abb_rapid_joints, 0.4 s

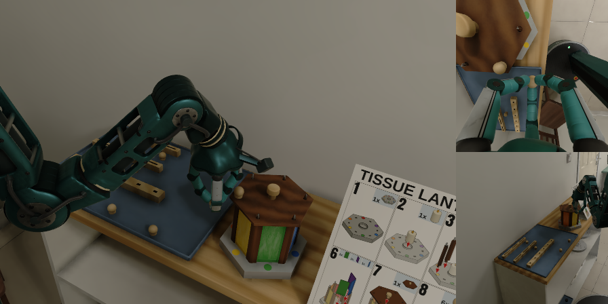R joints 75 11 123 14 -92 166, 208 -366 177, 4 -3 -100, -57 82 -5, 11, tips 0 -13 151, 12 7 151, -13 7 152. Torso joints 725. Base. Camera -337 -365 668, 82 -3 -57, 2 -100 8
MoveAbsJ [75.5,10.5,122.7,14.4,-92.5,165.7], vmax, fine, tool0;
g_MoveTo 11.3;
Set_thumb [0.0,-13.1,151.2];
Set_index [12.1,7.0,151.4];
Set_middle [-12.8,7.4,151.6];
Set_torso [724.6];
Set_base [0.0,0.0,0.0];

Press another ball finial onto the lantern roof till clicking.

MoveAbsJ [79.5,24.0,107.9,14.3,-93.3,163.6], vmax, fine, tool0;
g_MoveTo 34.7;
Set_thumb [0.0,18.6,128.8];
Set_index [-26.4,-15.2,114.8];
Set_middle [25.8,-14.8,114.9];
